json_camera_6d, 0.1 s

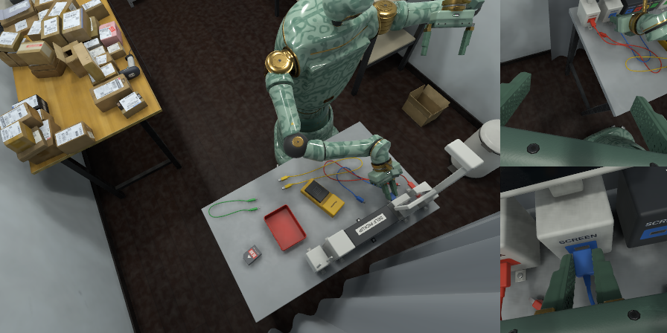R 542 108 1058, 42 85 32, -87 48 -13, 20. L 653 -389 933, 2 92 39, -100 -2 10, 110. Base. Camera 1104, -11 -43 -90
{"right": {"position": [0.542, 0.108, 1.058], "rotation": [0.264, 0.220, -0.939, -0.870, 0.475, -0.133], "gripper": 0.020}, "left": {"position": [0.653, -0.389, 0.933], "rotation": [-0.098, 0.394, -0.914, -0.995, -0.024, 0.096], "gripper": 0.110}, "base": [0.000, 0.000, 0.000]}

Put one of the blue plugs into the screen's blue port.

{"right": {"position": [0.549, 0.119, 1.052], "rotation": [0.257, 0.207, -0.944, -0.870, 0.475, -0.132], "gripper": 0.011}, "left": {"position": [0.654, -0.387, 0.933], "rotation": [-0.097, 0.396, -0.913, -0.995, -0.025, 0.095], "gripper": 0.110}, "base": [0.000, 0.000, 0.000]}
